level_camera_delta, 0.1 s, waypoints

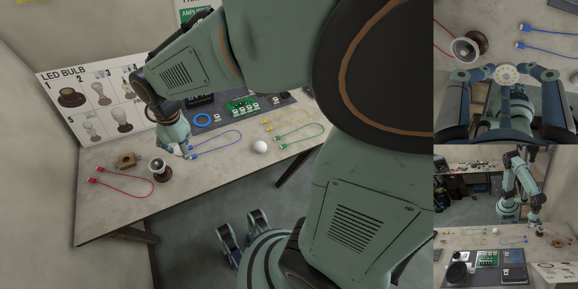R -121 450 289, 1 100 0, 99 -1 11, 43, tips 0 -29 147, 26 15 146, -25 14 146. Base. Head -23 56. Camera 587, 0 83 56, 100 0 0

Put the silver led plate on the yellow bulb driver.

R472501491499494501485t500505499i495496499m505497498 E505499
